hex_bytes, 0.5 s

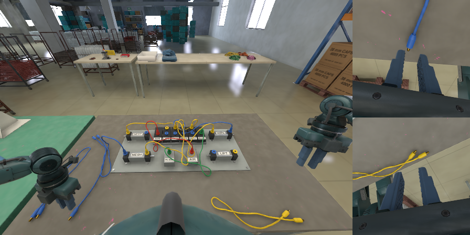R 460 387 221, -10 94 -33, 96 0 -28, 24. L -397 518 132, -5 96 -28, 99 0 -16, 21. Base. Head -2 39. Camera 586, 0 63 78, 100 0 0

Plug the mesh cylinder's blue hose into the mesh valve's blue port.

800800800800800800C7E83080085A817655839CEE800800800800800
